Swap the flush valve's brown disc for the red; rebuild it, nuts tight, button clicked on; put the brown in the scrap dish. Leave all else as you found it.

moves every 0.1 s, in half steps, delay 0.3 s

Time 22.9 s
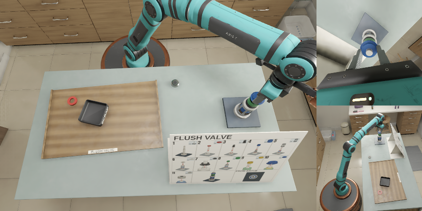C569 R594656322500600500553500585041

R497498499502346499500
R497498499502346499500
R497498499502344499500
R497498499502344499500
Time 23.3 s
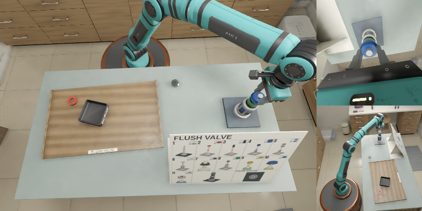C569 R594656322500600500475500597041

R498498501500344500500
R498498501500346500500
R497498499500346500500
R497498499500352500500
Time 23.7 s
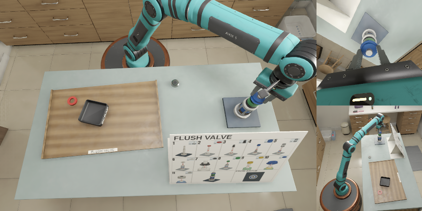C569 R594656322500600500412500547041

R497498499500390500500
hold
hold
hold
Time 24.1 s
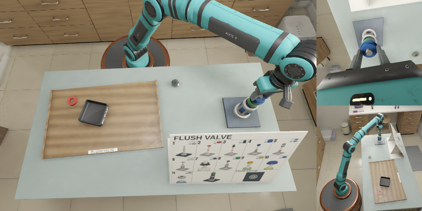C569 R594656322500600501405500468041

hold
hold
R498498501500546500518
R498500501500592500500
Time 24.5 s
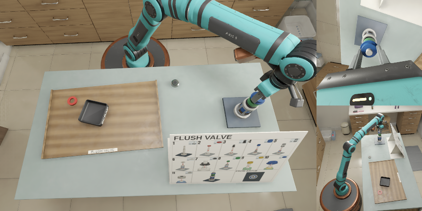C569 R594656322500600501413500451041

R498498501500632500500
R497498502500648500500
R497496502500654500500
R497498502500654500500
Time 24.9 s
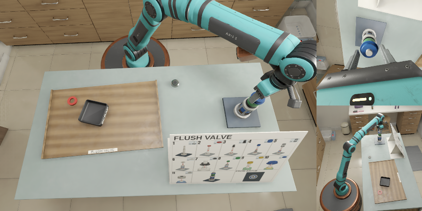C569 R594656322500600501403500475059

R498498501500654500500
R498498501500654500500
R498496501499656498500
R498496501497656499500
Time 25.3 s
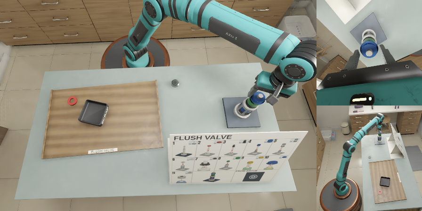C569 R594656322499600501415499553059

R497496502497656499500
R497498502498654501500
R498498501500654500500
R498498501499646498500
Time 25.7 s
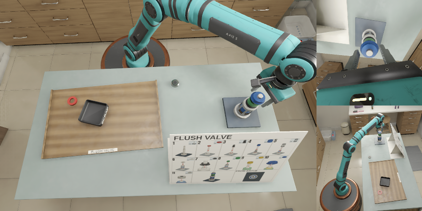C569 R594656322500600501482499598059

R498496501497610499500
R497496502497556499472
R497496502498482501500
R498498501500418500500
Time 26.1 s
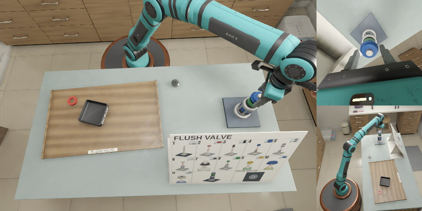C569 R594656322500600501559499581059

R498498501500374500500
R498498501500354500500
R498498501500346500500
R498498501502344499500
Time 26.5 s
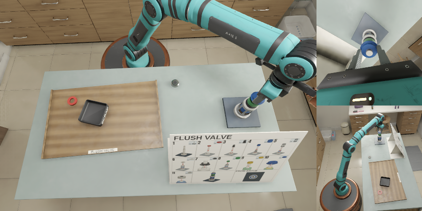C569 R594656322500600500553500585043

R498498501502344499500
R498498501502346499500
R498498501502346499500
R498498501500346500500
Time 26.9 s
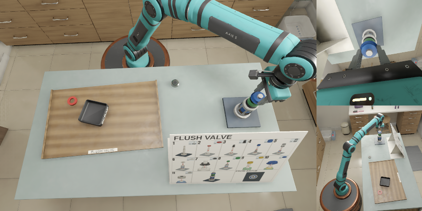C569 R594656322500600500475500597043

R498498501500344500500
R498498501500344500500
R498498501500344500500
R497498502500352500500
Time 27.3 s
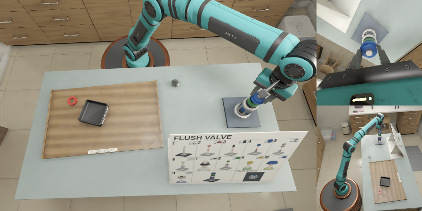C569 R594656322500600500412500547043

R497498502500392500500
R497498502500436500500
hold
hold
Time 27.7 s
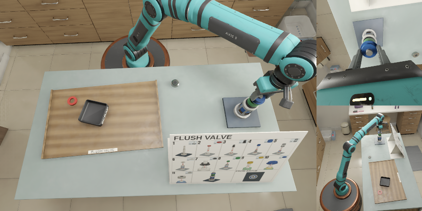C569 R594656322500600500405500468043

hold
hold
R497498502500546500517
R497498502500594500500
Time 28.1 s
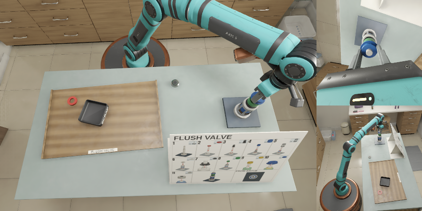C569 R594656322500600500413500451043

R498498501500634500500
R498496501500648500500
R498498501500654500500
R498498501500654500500
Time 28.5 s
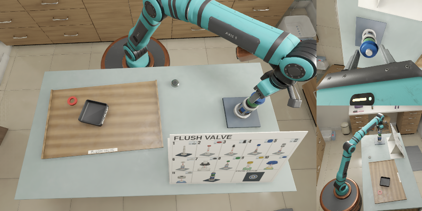C569 R594656322500600500403500475060

R498496501500656500500
R498496501499654498500
R498496501499654498500
R497498502499654498500
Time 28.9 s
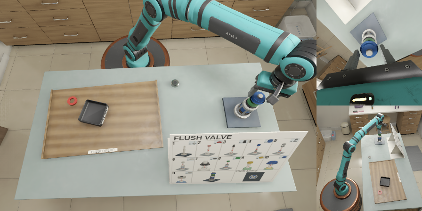C569 R594656322499600500415499553060

R497498502499656498500
R498498501500656500500
R498496501498656501500
R498496501498646501500
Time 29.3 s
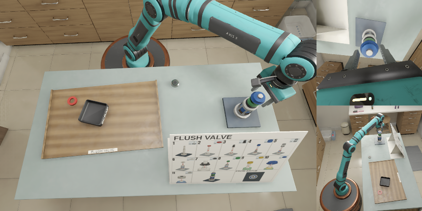C569 R594656322500600501482499598060

R498498501497608499500
R497498502497556499472
R497498502499482498500
R498496501500418500500
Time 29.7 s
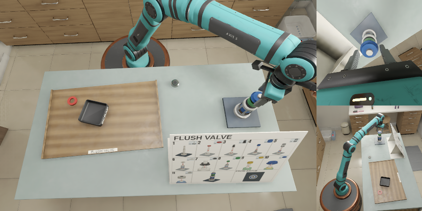C569 R594656322499600501559500581060

R497496499500374500500
R498496501500352500500
R498496501502346499500
R498496501502344499500
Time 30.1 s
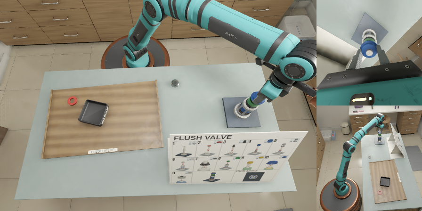C569 R594656322500600500553500585042

R498496501502346499500
R498496501502346499500
R498496501502344499500
R498496501502344499500
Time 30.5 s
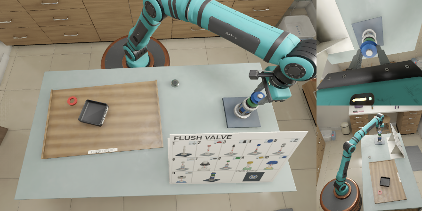C569 R594656322500600500475500597042

R498496501502344499500
R498496501500346500500
R498496501500346500500
R498496501500352500500
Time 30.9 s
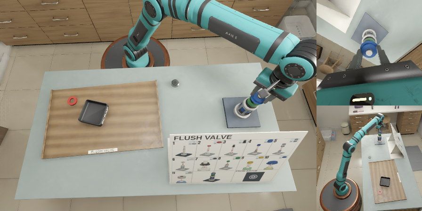C569 R594656322500600500412500547042

R498496501500390500500
hold
hold
hold
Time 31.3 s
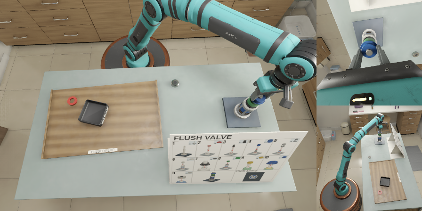C569 R594656322500600500405500468042

hold
hold
R498496501500544500518
R498496501500592500500
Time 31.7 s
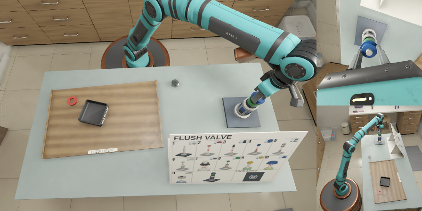C569 R594656322500600500413500452042

R498496501500632500500
R498498501500648500500
R497498502500652500500
R497498502500654500500
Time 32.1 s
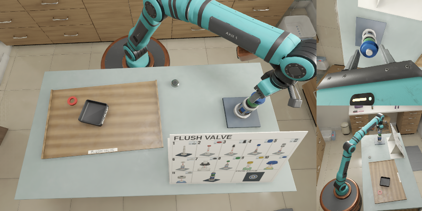C569 R594655322500600500403500475060

R497498502499654498500
R498498501499656498500
R498498501499656498500
R498496501499656498500
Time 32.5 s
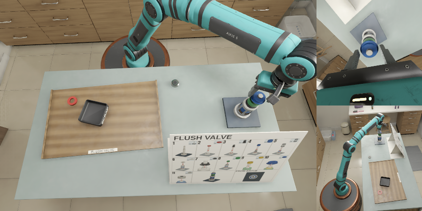C569 R594656322499600500415499553060

R497496499499654498500
R498496501500654500500
R497498502498654501500
R498498501498648501500
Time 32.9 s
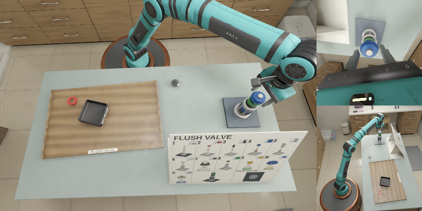C569 R594656322500600501483499598060

R498498501498608501500
R498496501497556499472
R498496501499480498500
R497496502499418498500
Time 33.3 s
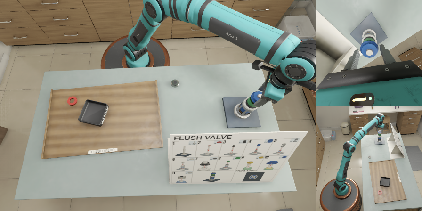C569 R594656322500600501559500580060

R497496502500374500500
R497496502500354500500
R497496502500346500500
R497496502502344499500
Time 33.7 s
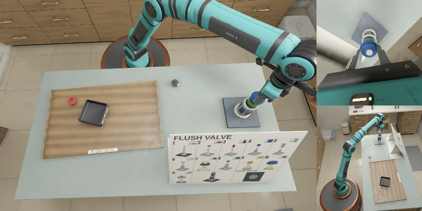C569 R594656322500600500553500585043

R496496500502344499500
R496496500502344499500
R496496500500346500500
R497496499500346500500
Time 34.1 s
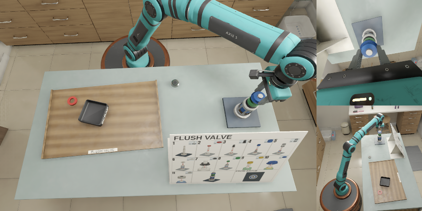C569 R594655322500600500475500597043

R497496499500346500500
R497496499500344500500
R497496499500344500500
R497496499500352500500
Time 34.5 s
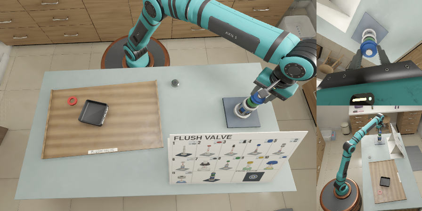C569 R594655322500600500412500547043

R497496499500392500500
R497496499500436500500
hold
hold
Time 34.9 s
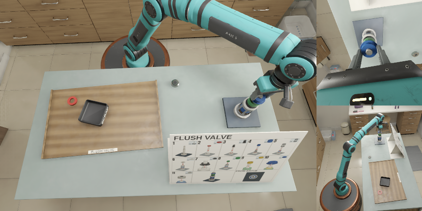C569 R594655322500600501405500468043

hold
hold
R497498499500548500517
R497498499498594501500
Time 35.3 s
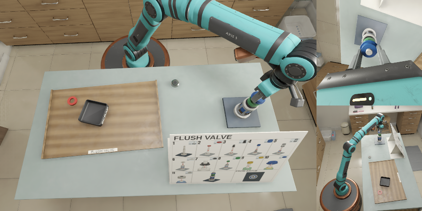C569 R594655322500600501413500451043

R498498501498634501500
R498496501498648501500
R498496501499652498500
R498496501499654498500
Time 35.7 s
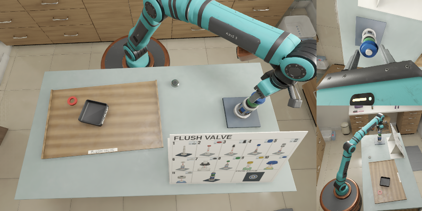C569 R593655322499600501403500475060

R498498501499656498500
R497498502500656500500
R498498501500654500500
R498498501499654498500
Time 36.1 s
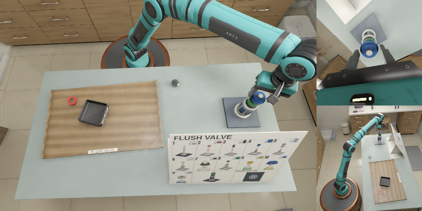C569 R594655322499600500415499553060

R498496501499654498500
R497496502497656499500
R497496502498656501500
R498498501498648501500
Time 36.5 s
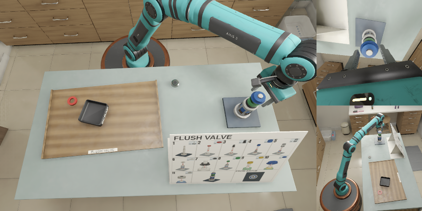C569 R594655322499600501482499598060

R498498501498608501500
R498498501499556498472
R498496501499480498500
R498496501499418498500
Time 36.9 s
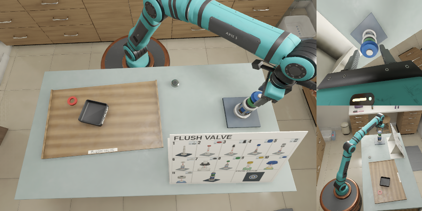C569 R594655322499600501559500580060

R498496501500374500500
R498496501500354500500
R498496501500346500500
R498496501500344500500
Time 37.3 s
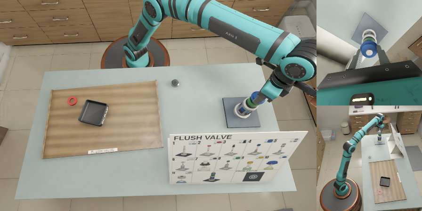C569 R594655322500600500553500585042

R497496502502344499500
R497496502502346499500
R497496502502346499500
R498496501500346500500
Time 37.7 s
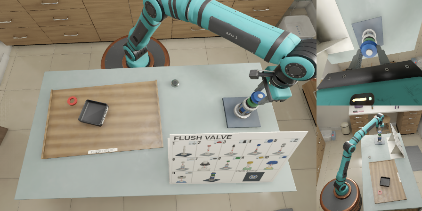C569 R594655322500600500475500597042

R498496501500344500500
R498496501500344500500
R498496501500344500500
R498496501502352499500
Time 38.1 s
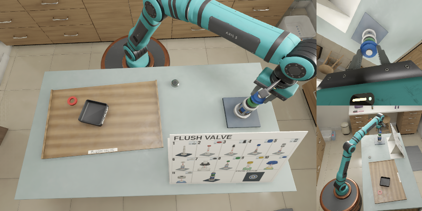C569 R594655322500600500412500547042

R498496501502392499500
R498496501500436500500
hold
hold
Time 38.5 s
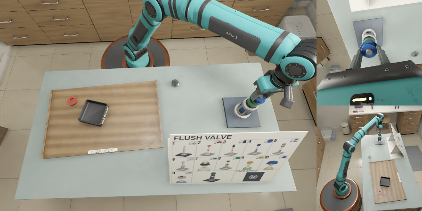C569 R594655322500600500405500468042

hold
hold
R498496501499546498518
R498496501500592500500
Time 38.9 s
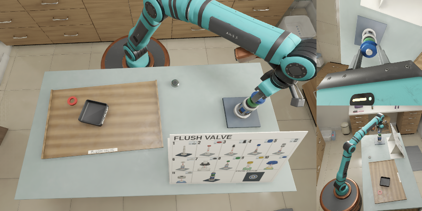C569 R594655322499600500413500451042

R498496501500632500500
R498498501500648500500
R498498501499654498500
R497498502499654498500
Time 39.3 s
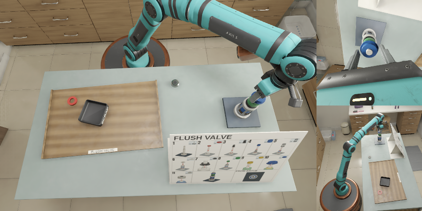C569 R594655322500600500403500475060

R497498502499654498500
R496498500500654500500
R497498499500656500500
R498498501500656500500
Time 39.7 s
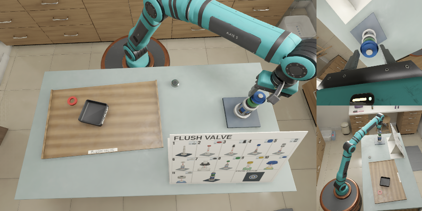C569 R594655322500600500415500553060

R498496501499656498500
R498496501497654499500
R498496501497654499500
R498498501498646501500
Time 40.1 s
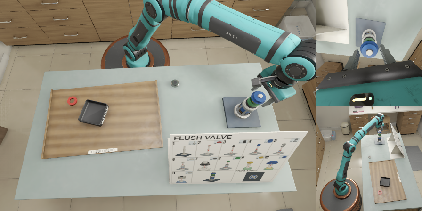C569 R594655322499600501482499598060

R498498501500610500500
R497498502500556500472
R497496502499482498500
R497496502499418498500
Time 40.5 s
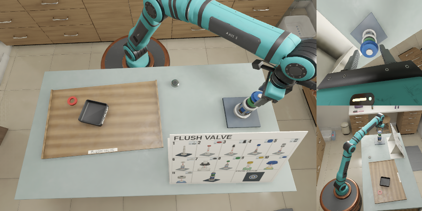C569 R594655322500600501559500581060

R497496502499374498500
R497496502500354500500
R497496502500346500500
R497496502500344500500
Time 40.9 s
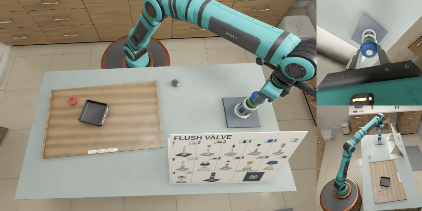C569 R594655322500600500554500584042

R497496502500344500500
R498496501500344500500
R498496501500344500500
R497496499500346500500
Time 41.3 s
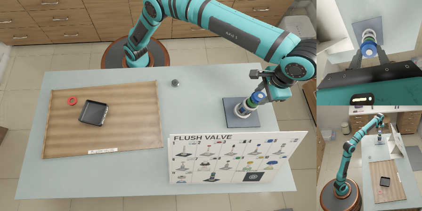C569 R594655322500600500475500597042

R497496499500346500500
R497496499500346500500
R497496499500344500500
R498496501500352500500
